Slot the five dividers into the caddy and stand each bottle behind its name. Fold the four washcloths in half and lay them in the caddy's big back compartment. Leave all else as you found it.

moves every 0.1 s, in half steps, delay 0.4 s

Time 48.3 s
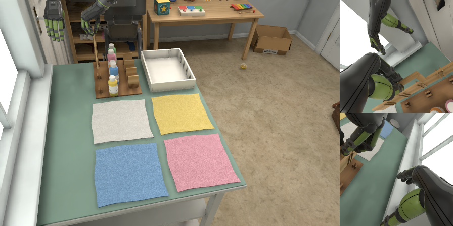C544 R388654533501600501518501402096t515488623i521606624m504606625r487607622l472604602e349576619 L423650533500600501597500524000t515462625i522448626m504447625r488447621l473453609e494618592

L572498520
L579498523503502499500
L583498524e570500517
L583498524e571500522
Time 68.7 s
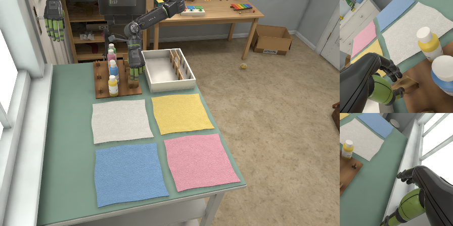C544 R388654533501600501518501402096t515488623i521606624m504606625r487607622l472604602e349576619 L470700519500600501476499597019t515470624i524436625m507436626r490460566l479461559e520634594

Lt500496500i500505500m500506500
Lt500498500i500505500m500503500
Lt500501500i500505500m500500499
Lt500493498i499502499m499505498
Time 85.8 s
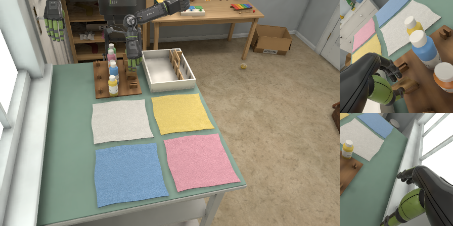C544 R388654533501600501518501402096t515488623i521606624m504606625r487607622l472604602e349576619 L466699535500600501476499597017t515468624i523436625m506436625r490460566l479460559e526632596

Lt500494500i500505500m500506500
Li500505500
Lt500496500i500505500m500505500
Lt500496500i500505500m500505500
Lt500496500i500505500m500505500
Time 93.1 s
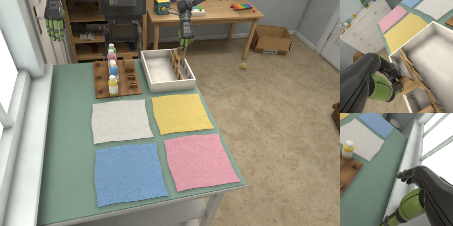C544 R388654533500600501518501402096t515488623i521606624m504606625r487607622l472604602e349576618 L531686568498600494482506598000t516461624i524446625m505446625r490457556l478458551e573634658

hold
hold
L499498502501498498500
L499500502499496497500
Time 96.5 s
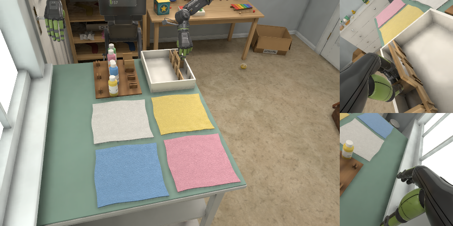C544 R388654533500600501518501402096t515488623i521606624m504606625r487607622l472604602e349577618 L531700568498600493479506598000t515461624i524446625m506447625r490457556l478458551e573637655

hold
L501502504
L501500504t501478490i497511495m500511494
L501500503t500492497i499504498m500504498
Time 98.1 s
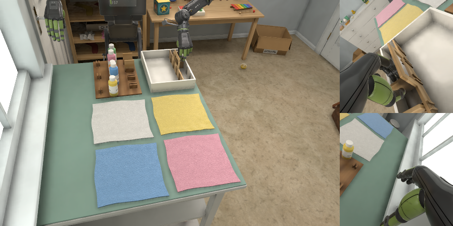C544 R388654533500600501518501402096t515488623i521606624m504606625r487607622l472604602e349577618 L531700568499600494479506598021t515471624i524435625m506435625r490459563l479461557e573637655

L499440502t500502500i500498500m500498500r500501501
L499436502
L499440502e501482504
L499462502e499482502
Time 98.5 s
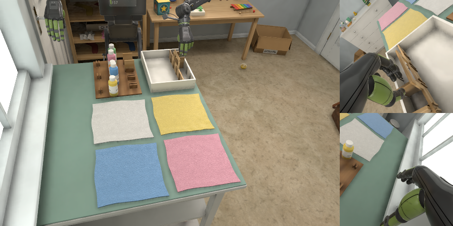C544 R388654533500600501518501402096t515488623i521606624m504606625r487607622l472604602e349577618 L531691568499600494480506598023t515472624i524434625m506434625r490459565l478461559e573635656

Le500492500
L497498501
hold
L496498501
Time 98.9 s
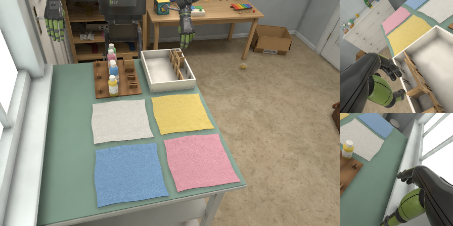C544 R388654533500600501518501402096t515488623i521606624m504606625r487607622l472604602e349577618 L531678568499600493480506598026t515474624i524433625m506433625r490460566l478461559e573632657

L485496499
L470496495t500501500i500499500
L452494491
L436494487m500499500
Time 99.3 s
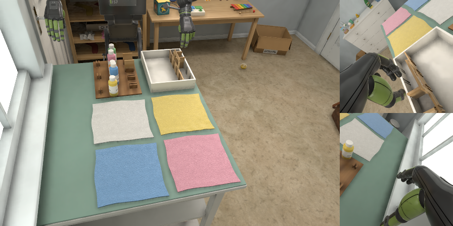C544 R388654533500600501518501402096t515488623i521606624m504606625r487607622l472604602e349576618 L531678568499600494480506598026t515474624i524433625m506432625r490460566l478461559e573631657

L430494487
L430494487e476476438
L428496486e471478434
L426500486500498500500e466480430
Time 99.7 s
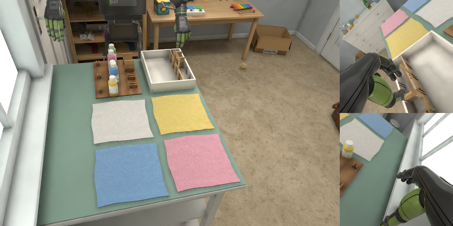C544 R389654533500600501518501402096t515488623i521606624m504606625r487607622l472604602e349576618 L524677566499600494480506598027t515474624i524432625m506432625r490460566l478461559e572629652

L423504483502498501500e457482425
L420508481504498501500e450484422
L417510482504498499500e443486422
L417508482
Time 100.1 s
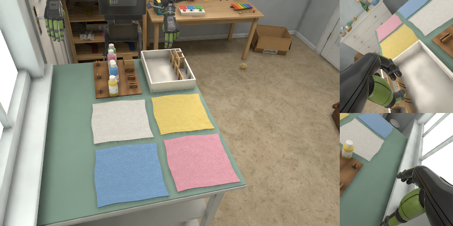C544 R388654533500600501518501402096t515488623i521606624m504606625r487607622l472604602e349576618 L508677563499600494479506598028t515474624i524432625m506432625r490460566l478461559e567625638

L417508482503498499500
L420508481
L420510481504498501500e430498440
L423510483e429496449
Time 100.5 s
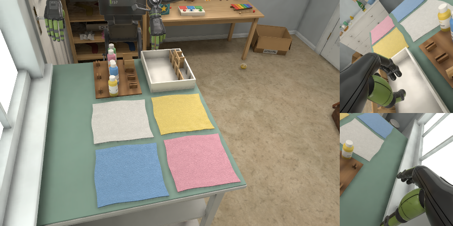C544 R388654533500600501518501402096t515488623i521606624m504606625r487607622l472604602e349576618 L491679559499600497478503597028t515474624i524432625m506432625r490460566l478461559e556621622

L435510487503500499500
L448514491
L465516496
L480520497
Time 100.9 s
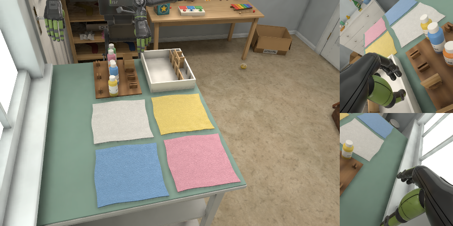C544 R388654533500600501518501402096t515488623i521606624m504606625r487607622l472604602e349576618 L473682555499600499476500597028t515474624i524432625m506432625r490460566l478461559e541621607

L490516498
L493512502
hold
hold
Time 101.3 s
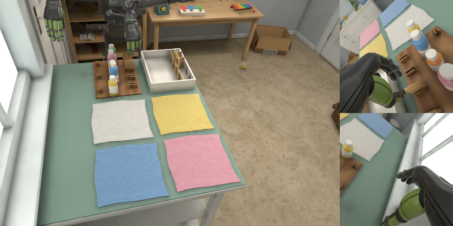C544 R388654533501600501518501402096t515488623i521606624m504606625r487607622l472604602e349576619 L463685553500600500476500597028t515474624i524432625m506432625r490460566l478461559e530622600

hold
hold
hold
L504498501
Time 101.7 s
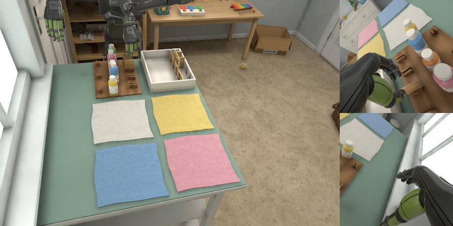C544 R388654533501600501518501402096t515488623i521606624m504606625r487607622l472604602e349576619 L461688552500600500476500597028t515474624i524432625m506432625r490460566l478461559e528624599

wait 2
L503498503
hold
Li500499500
L501506503t500496500i500501500m500502500r500500499
L501514503t500498500i500502500r500500501
L501526503t500495499m500503499r500500499
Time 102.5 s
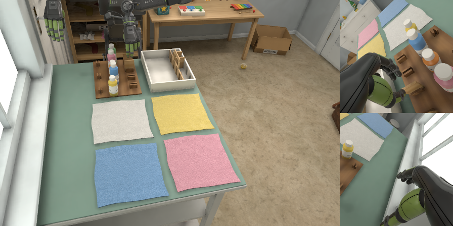C544 R388654533501600501518501402096t515488623i521606624m504606625r487607622l472604602e349576618 L462688552500600500477500597028t515474624i524432625m506432625r490460566l478461559e528624599

L502532501t500499500i500503500m500502500r500500501
L502536501t500496499i500501499m500502499r500500499
L501534503t500501501i500501501m500501501r500500501e493514495
L501528503t500496499i499502499m500502499r500500499
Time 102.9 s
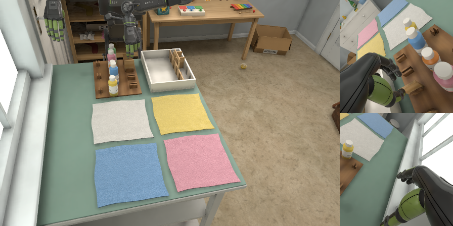C544 R388654533501600501518501402096t515488623i521606624m504606625r487607622l472604602e349576618 L462689552500600500476500597024t515472624i524433625m506433625r490460566l478461559e528625599

L501518503t500502501i500501501m500500501r500500501
L501508503t500495499i500502499m500503499r500500499
Lt500503501i500498501m500499501r500500501
Li500499500
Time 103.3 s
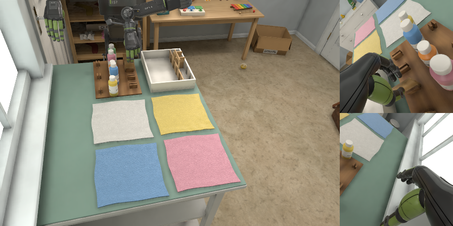C544 R388654533501600501518501402096t515488623i521606624m504606625r487607622l472604602e349577619 L462698552500600500476500597020t515470624i524434625m506435625r490460566l478461559e527629597

Lt500498501i500503501m500504501
hold
Li500505500m500506500
Lt500495500i500506500m500506500
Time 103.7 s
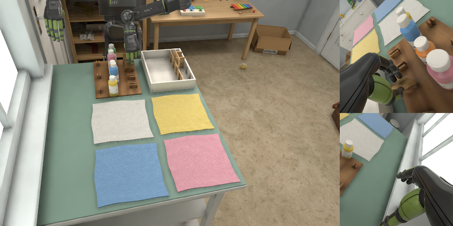C544 R388654533501600501518501402096t515488623i521606624m504606625r487607622l472604602e349577619 L462700552500600500476500597016t515468623i524436625m506437625r490460566l478461559e527630597

Lt500496500i500506500m500506500
Lt500496500i500506500m500506500
Lt500495500i500507500m500503500
Lt500493498i499504499m500504498r500500499
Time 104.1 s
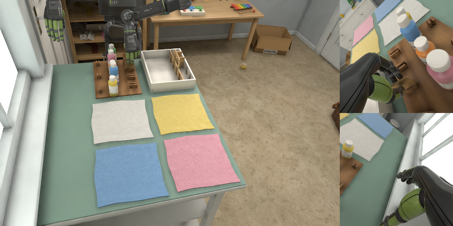C544 R388654533501600501518501402096t515488623i521606624m504606625r487607622l472604602e349577619 L462700552500600500476500597012t515466624i524439626m506441626r490460566l478461559e527630597

Lt502481492i498508495m499509494r500500497l501500498
Lt503471486i496514492m499514491
Lt504468484i497515491m499515491r500500497l501500497
Li497516493m499516492r500500497
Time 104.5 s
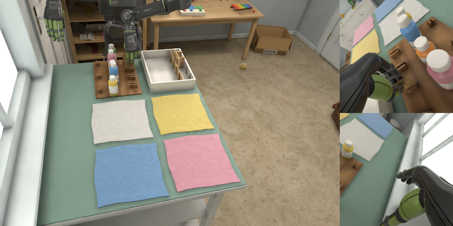C544 R388654533501600501518501402096t515488623i521606624m504606625r487607622l472604602e349577619 L462700552500600500476500597004t515464625i524445626m506445627r490460566l478461559e527630597

L501498503i496516493r500500497l500500498
Lm499516491r500500497l500500498
Lr500500497l500499498
hold
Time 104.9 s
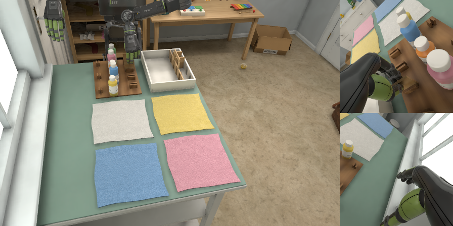C544 R388654533501600501518501402096t515488623i521606624m504606625r487607622l472604602e349577619 L462700552500600500476500597000t515461624i524446625m506446625r490460564l479461557e527630597

L501494503r500499497l500499498
L501488503
L501480503
L501472503m496516491r499499499l500499498
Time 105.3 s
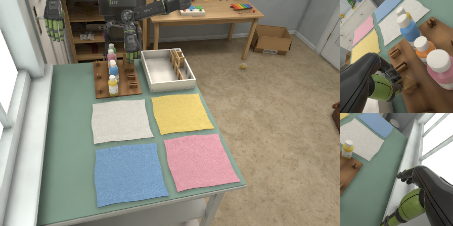C544 R388654533501600501518501402096t515488623i521606624m504606625r487607622l472604602e349577619 L462700552500600500476500597000t516461624i520446625m508446625r490460560l479460554e527630597

L503468503
L505464504
L508458503t503470485r500498499
L511454504
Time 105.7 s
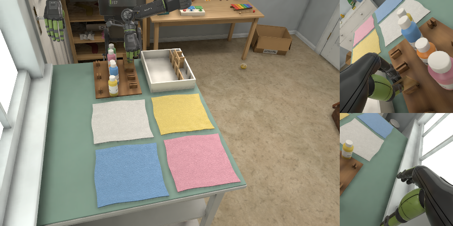C544 R388654533501600501518501402096t515488623i521606624m504606625r487607622l472604602e349577619 L462698552500600500476500597000t516461624i520446625m509447625r490459557l479459552e528629598

L513454505e511474510
L516454504e512470513
L523456502
L537460503
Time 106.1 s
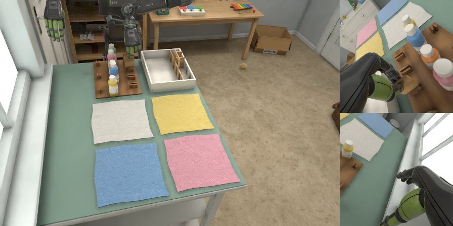C544 R388654533501600501518501402096t515488623i521606624m504606625r487607622l472604602e349577619 L462691553500600500477500597000t516461624i520446625m507447625r490458557l478458551e529626599

L552462502498498499500
L566468501t502470485
L576472502496500501500
L580474502496500501500e560494552
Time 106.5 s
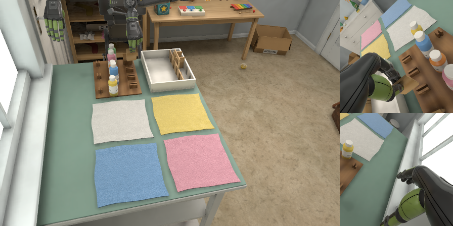C544 R388654533500600501518501402096t515488623i521606624m504606625r487607622l472604602e349576618 L466681553500600500476500597000t516461624i520446625m507447625r490457556l478458551e532620602

L581474500496498499500
L581474500496498499500
L581472500
L581474500496500499500t501470486
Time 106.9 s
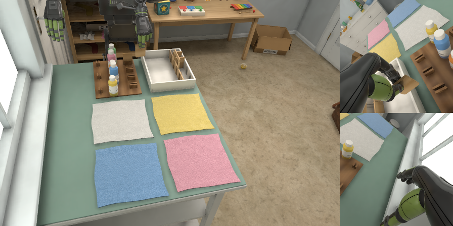C544 R388654533501600501518501402096t515488623i521606624m504606625r487607622l472604602e349576618 L479675553500600498476502597000t516461624i520446625m507447625r490457556l478458551e543618610

L578478501
L575482504496498499500e535506551
L571486505e530506547
L566492505e530510547
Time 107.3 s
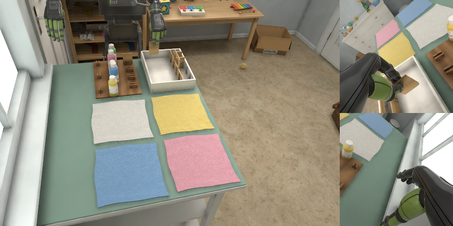C544 R388654533501600501518501402096t515488623i521606624m504606625r487607622l472604602e349576618 L499668552501600495475505597000t516461624i520446625m507447625r490457556l478458551e557619624

L566498507
L565500509500500500500t500470485m498516491
L563498508
L559498509
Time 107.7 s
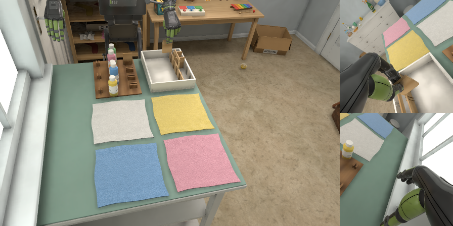C544 R388654533501600501518501402096t515488623i521606624m504606625r487607622l472604602e349576618 L515665552501600493474507596000t516461624i520446625m507447625r490457556l478458551e564621635

L552500509
L540504506
L526508503
L512512502
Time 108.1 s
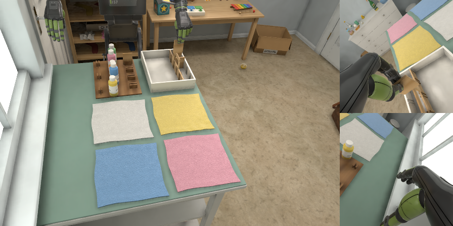C544 R388654533500600501518501402096t515488623i521606624m504606625r487607622l472604602e349576618 L529665553501600493474507596000t515461624i520446625m506447625r490457556l478458551e568625643

L501516503
L497520501
L497524501
L496526501
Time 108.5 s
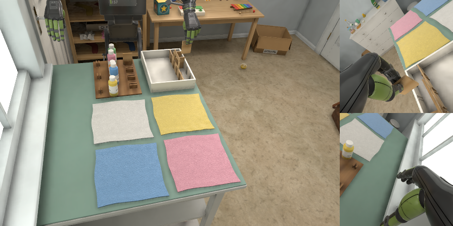C544 R388654533500600501518501402096t515488623i521606624m504606625r487607622l472604602e349576618 L537667554501600493474507596000t515461624i520446625m506447625r490457556l478458551e570627647

L497530503e500502500
L497530503
L497528501
L499530502t499470485
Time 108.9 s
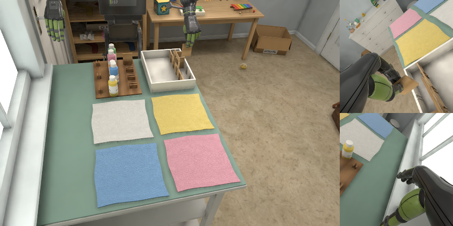C544 R388654533500600501518501402096t515488623i521606624m504606625r487607622l472604602e349576618 L537672554501600493474507596000t515461624i520446625m506447625r490457556l478458551e570629647

L497526501
L497518501
L497510501
L499504502
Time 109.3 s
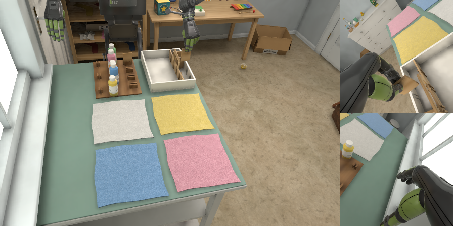C544 R388654533500600501518501402096t515488623i521606624m504606625r487607622l472604602e349577618 L536678554501600493474507596000t515461624i520446625m506447625r490457556l478458551e570629647

hold
hold
L499498502
hold
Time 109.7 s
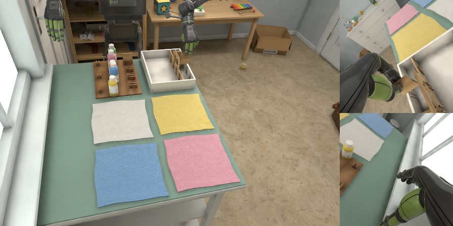C544 R388654533500600501518501402096t515488623i521606624m504606625r487607622l472604602e349577618 L536683554501600493474507596000t514461624i520446625m506447625r490457556l478458551e570631646

L497498501
hold
L497498501
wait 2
L497498501502504501500
L496500501501506503500
L496500501503510503500
L497502501503512503500
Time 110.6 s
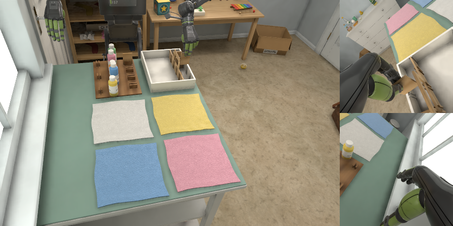C544 R388654533500600501518501402096t515488623i521606624m504606625r487607622l472604602e349577618 L536684554501600493474507596000t514461624i520446625m506447625r490457556l478458551e570631646

L496502501503510503500
L496502501501506503500
L496502501
L497502501500502500500
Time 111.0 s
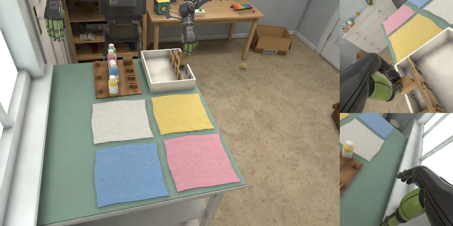C544 R388654533500600501518501402096t515488623i521606624m504606625r487607622l472604602e349577618 L535684554499600495479505598000t514461624i520446625m506447625r490457556l478458551e570631646

L497502501
L497502501
hold
Lt498470485
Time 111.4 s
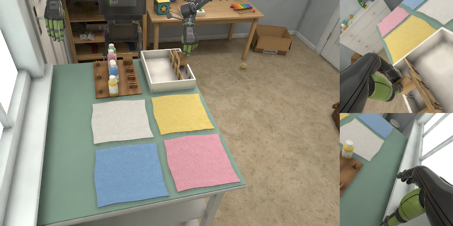C544 R388654533500600501518501402096t515488623i521606624m504606625r487607622l472604602e349577618 L534685553497600496484504599000t514461624i520446625m506447625r490457556l478458551e570632646

hold
hold
L497498501
L497500501
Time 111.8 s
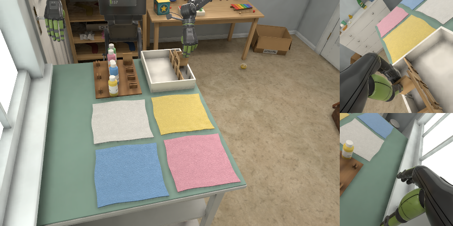C544 R388654533500600501518501402096t515488623i521606624m504606625r487607622l472604602e349577618 L534686553497600496484503599000t514461624i520446625m506447625r490457556l478458551e570632646

L497502501
L497504501
L497506501
L499508502
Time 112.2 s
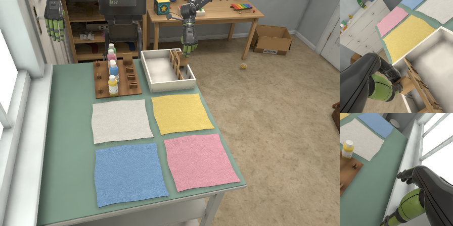C544 R388654533500600501518501402096t515488623i521606624m504606625r487607622l472604602e349577618 L534686553497600496484503599000t514461624i520446625m506447625r490457556l478458551e570632646

L499508502
L499508502
L497510501
L497510503
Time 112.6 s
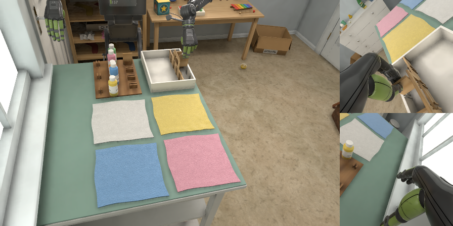C544 R389654533500600501518501402096t515488623i521606624m504606625r487607622l472604602e349577618 L534687553497600496484503599000t514461624i520446625m506447625r490457556l478458551e570632646

L499510504
L499510502
L499508502
L497504501
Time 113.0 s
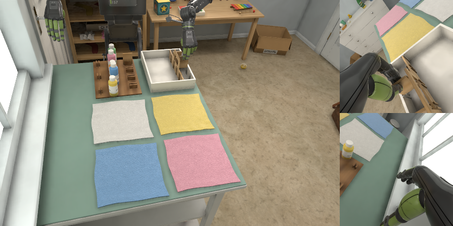C544 R388654533500600501518501402096t515488623i521606624m504606625r487607622l472604602e349577618 L534690553497600496484503599000t514461624i520446625m506447625r490457556l478458551e570633645

hold
hold
hold
L499502502
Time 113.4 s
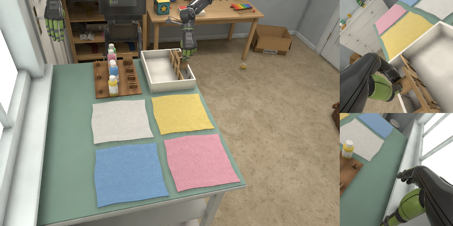C544 R388654533500600501518501402096t515488623i521606624m504606625r487607622l472604602e349577618 L534692553497600496484503599000t514461624i520446625m506447625r490457556l478458551e570634645

L499508502
L499512502
L497514501
L497516501
L499516502
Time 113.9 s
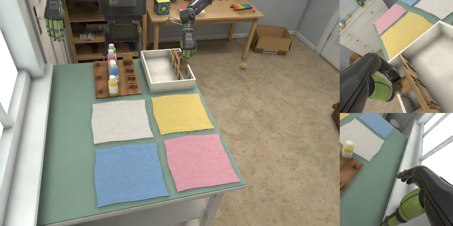C544 R388654533500600501518501402096t515488623i521606624m504606625r487607622l472604602e349577618 L534693553497600496484504599000t514461624i520446625m506447625r490457556l478458551e570634645

L499514502e498496495
L497512503e498496495
L497508501
L499508502
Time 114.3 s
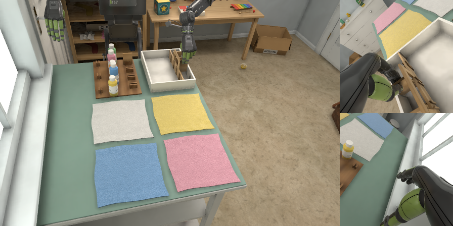C544 R388654533500600501518501402096t515488623i521606624m504606625r487607622l472604602e349577618 L534696553497600496484503599000t514461624i520446625m506447625r490457556l478458551e570635645

L499506502
L499506502
L497504501
L499504502
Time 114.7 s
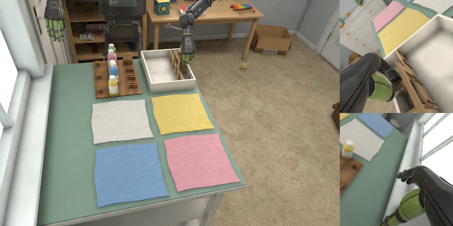C544 R388654533500600501518501402096t515488623i521606624m504606625r487607622l472604602e349577619 L534699553497600496484503599000t514461624i520446625m506447625r490457556l478458551e570635644

hold
L499504504
hold
hold
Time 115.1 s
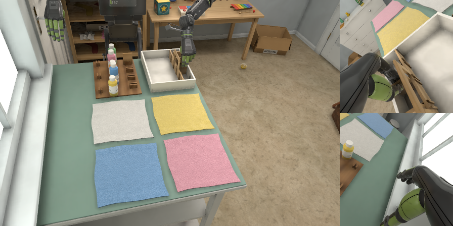C544 R388654533500600501518501402096t515488623i521606624m504606625r487607622l472604602e349577619 L534701553497600496484504599000t514461624i520446625m506447625r490457556l478458551e570636644

L499502502
L499498502t498477490i501513494m500512493
Lt499492497i500504498m500504498
Lt500501500i499499500m499499500
Lt500503500i499497500m499497500
Lt500504500i499495500m500495500
Lt501509500i501489500m500489500r500502503l500501504
